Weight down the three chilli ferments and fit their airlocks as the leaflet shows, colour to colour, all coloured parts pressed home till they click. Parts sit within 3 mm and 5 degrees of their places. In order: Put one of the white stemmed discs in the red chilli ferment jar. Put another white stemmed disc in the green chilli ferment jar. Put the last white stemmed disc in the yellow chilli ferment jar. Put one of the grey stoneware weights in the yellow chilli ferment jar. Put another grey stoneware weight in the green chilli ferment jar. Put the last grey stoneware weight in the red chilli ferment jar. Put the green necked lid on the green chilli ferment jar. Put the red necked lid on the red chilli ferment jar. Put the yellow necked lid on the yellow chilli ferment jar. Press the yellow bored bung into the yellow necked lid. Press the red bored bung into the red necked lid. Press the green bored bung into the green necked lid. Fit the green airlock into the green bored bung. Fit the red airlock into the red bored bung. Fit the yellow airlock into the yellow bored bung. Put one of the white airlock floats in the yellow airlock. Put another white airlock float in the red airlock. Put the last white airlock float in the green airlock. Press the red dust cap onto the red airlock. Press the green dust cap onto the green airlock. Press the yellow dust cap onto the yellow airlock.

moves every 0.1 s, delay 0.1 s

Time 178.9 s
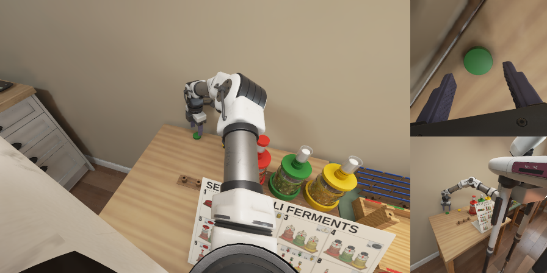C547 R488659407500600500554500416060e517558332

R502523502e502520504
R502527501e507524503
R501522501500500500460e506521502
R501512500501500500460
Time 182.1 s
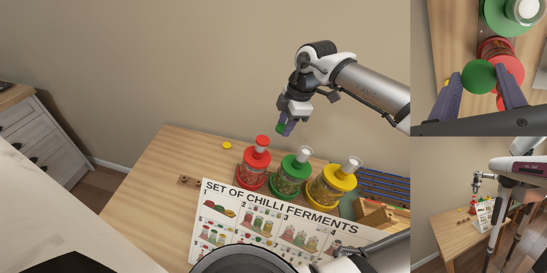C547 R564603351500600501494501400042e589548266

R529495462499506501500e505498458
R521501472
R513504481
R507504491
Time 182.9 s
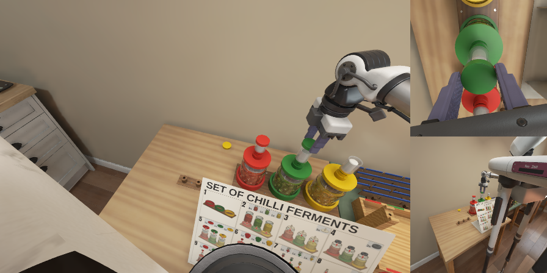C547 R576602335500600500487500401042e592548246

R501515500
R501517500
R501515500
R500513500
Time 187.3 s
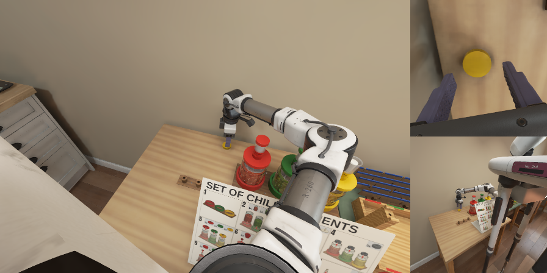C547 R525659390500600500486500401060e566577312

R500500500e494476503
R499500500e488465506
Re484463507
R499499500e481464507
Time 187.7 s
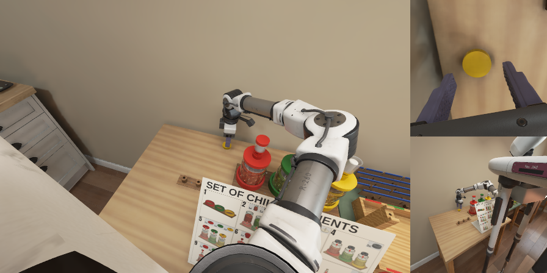C547 R525659390500600500486500401060e564569314

Re479467507
Re477470507
Re476473507
Re475475506
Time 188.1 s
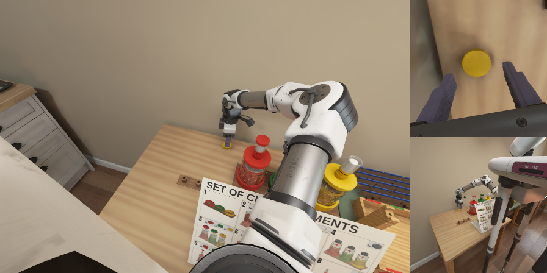C547 R525659390500600500486500401060e555555317

R499500501e474478506
Re476483505
hold
hold
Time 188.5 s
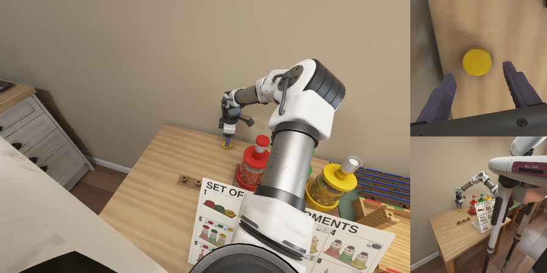C547 R525659390500600500486500401060e545546320

hold
R501511501
R502522502e508520504
R501526501e512526504
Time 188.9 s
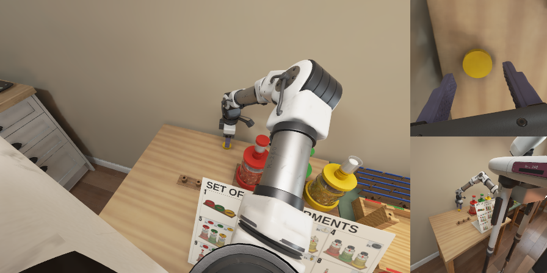C547 R525662390500600500486500401060e544546320

R501522500500500500460e511522502
R500513500500500500460
R500504500501500500460
hold
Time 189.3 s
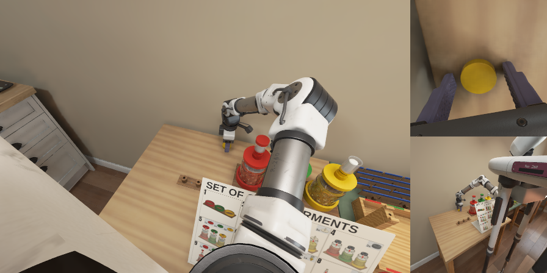C547 R525669390500600500486500401060e548555321

R501499500500500500460
R500500500500500500460
R500499500500500500490
R502489499500500500490e507496495
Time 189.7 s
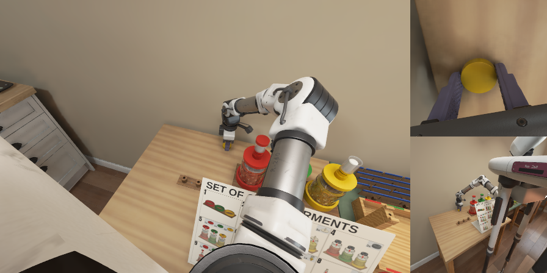C547 R525669390500600500486500401042e548555321

R506476497500500500490e515492489
R517464490e530489478
R529457483e542491468
R539455478e548494460
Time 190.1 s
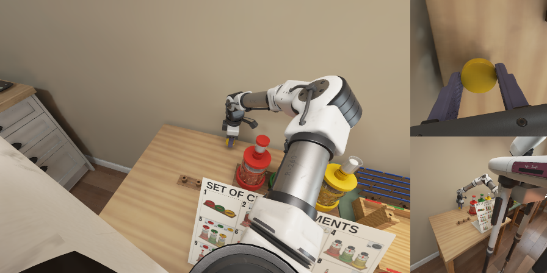C547 R530658387500600501486501401042e554552316

R543457475e548502457
R545459474e544504455
R546460473499499500500e536502456
R546461471e529498457
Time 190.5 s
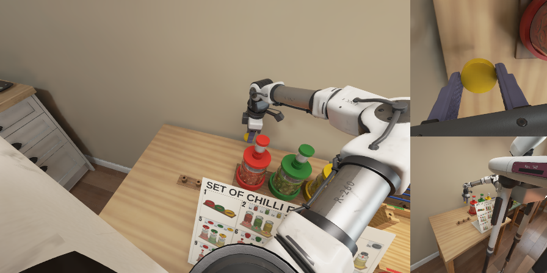C547 R548639378500600501486501401042e574551298

R546463470e527502457
R547464469e522498457
R547466468e518499459
R546466467e515499460
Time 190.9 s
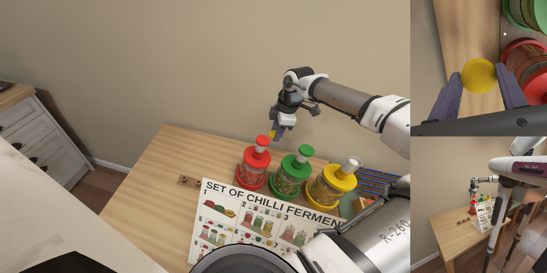C547 R567623365500600501487501401042e585550279

R546468466e512497459
R546469464e509496460
R545471461e509503461
R543474458499500500500e507502460
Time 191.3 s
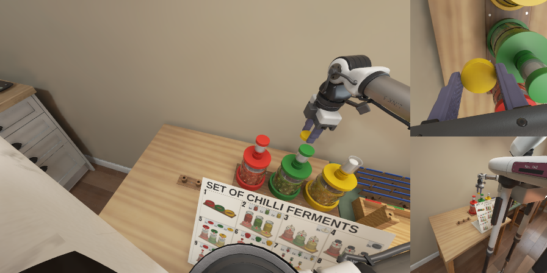C547 R587609350500600501487501401042e590549261

R541477456
R535483456
R529490459
R519499469
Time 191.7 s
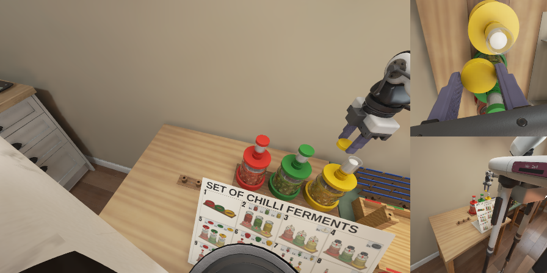C547 R603601332500600500487500401042e592549244

R511505480
R505505491
hold
R500500500
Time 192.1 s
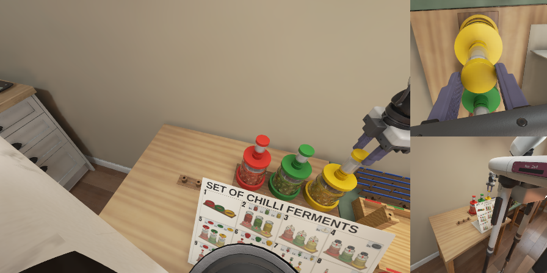C547 R607602325500600500487500401042e592549235

hold
R500501500
R501508500
R501514501
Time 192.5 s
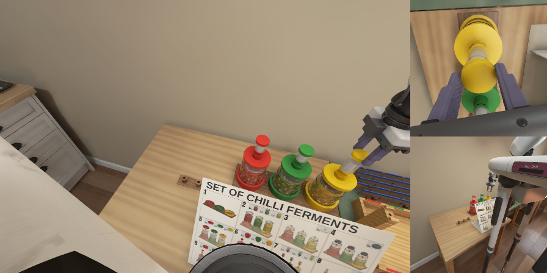C547 R607602325500600500487500401042e592549235

R501516501
R500514500
R500513500
R500511500
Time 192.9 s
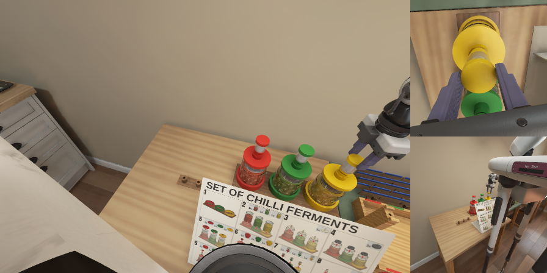C547 R607609325500600500487500401042e593552235

R500509500
hold
R501505499
R501502499
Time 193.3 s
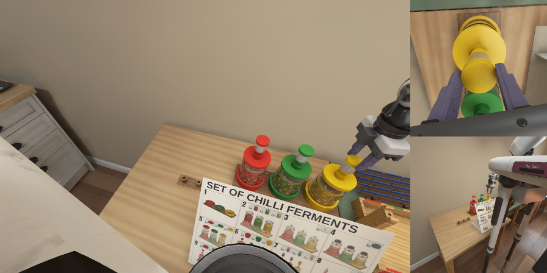C547 R607609325500600501487501401042e593553235

hold
hold
R500500500500500500500
hold
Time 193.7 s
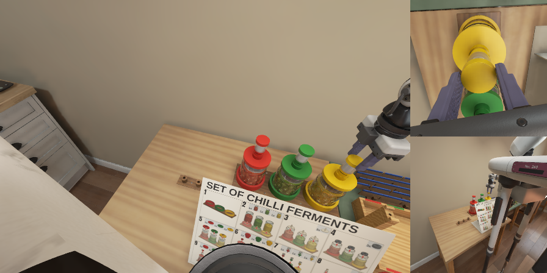C547 R607609325500600501487501401042e593553235

hold
hold
R500500500500500500515
hold
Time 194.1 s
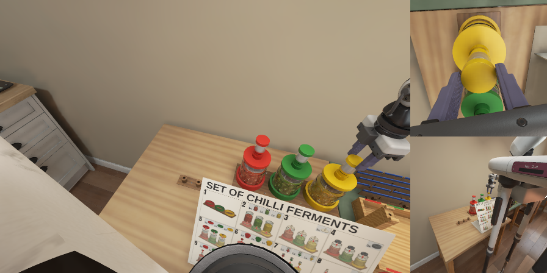C547 R607609325500600501487501401042e593553235

hold
hold
hold
hold
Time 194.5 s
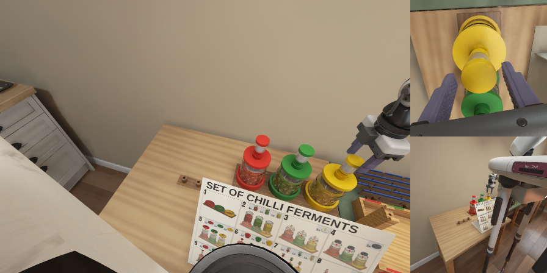C547 R607609325500600501487501401057e593553235

R500497500
R500487499499500500500
R498477498
R492469494
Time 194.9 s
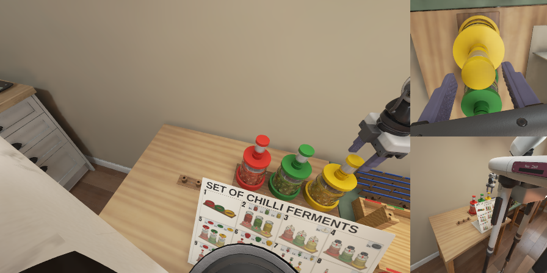C547 R607606324500600500487500401057e592552235

R486467488
R479472483
R476481481
R480489484
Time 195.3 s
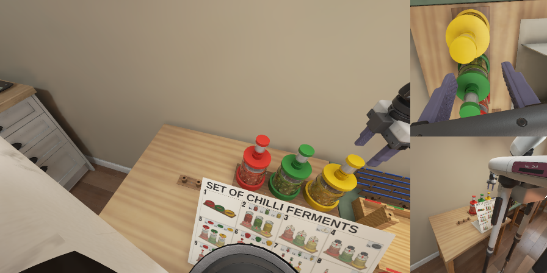C547 R600593319500600500487500401057e590545231

R487495489
R493499495
R498500498500499500500
hold
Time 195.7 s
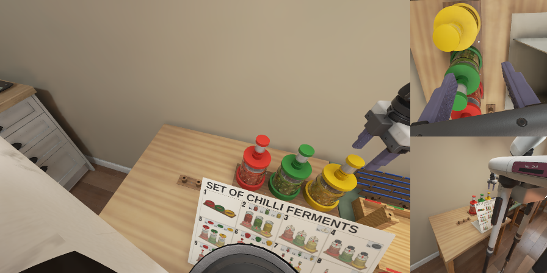C547 R595591315500600500487500401057e588543226

hold
hold
hold
hold
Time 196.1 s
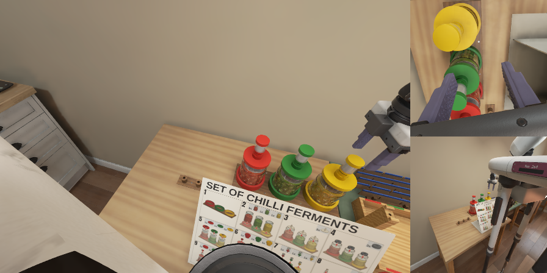C547 R595591315500600500487500401057e588543225

hold
hold
hold
hold
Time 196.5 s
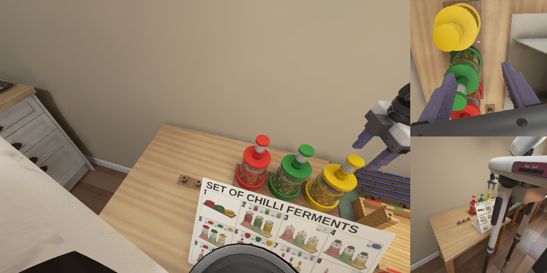C547 R596591315500600500487500401057e588543226

hold
hold
hold
hold
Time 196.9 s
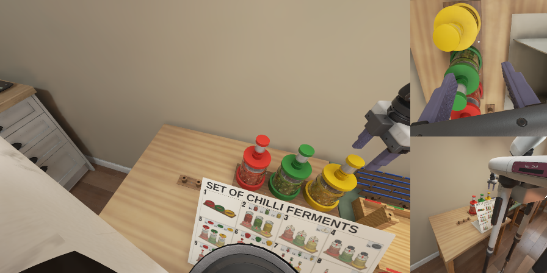C547 R596591315500600500487500401057e588543226

hold
hold
hold
hold
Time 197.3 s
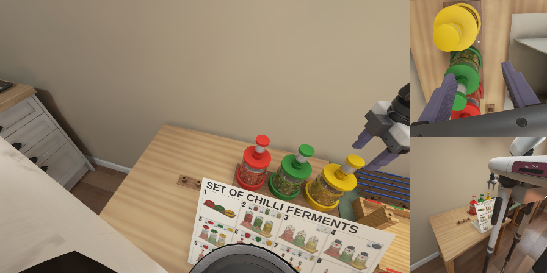C547 R596591315500600500487500401057e588543226

done
